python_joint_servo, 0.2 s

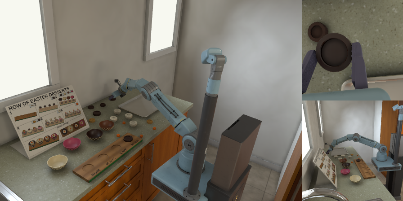R joints 3 61 -25 54 51 42 112, 859 -132 73, 69 9 -71, 14 -99 1, 55. Torso joints 510. Base. Camera -422 1034 884, 56 -71 -43, -76 -64 7
arm.servo_j([0.047, 1.062, -0.439, 0.935, 0.883, 0.730, 1.962])
arm.gripper.move(0.055)
torso.move(0.510)
base.move(0.000, 0.000, 0.000)

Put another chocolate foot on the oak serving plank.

arm.servo_j([0.039, 0.913, -0.330, 1.177, 0.933, 0.676, 1.762])
arm.gripper.move(0.053)
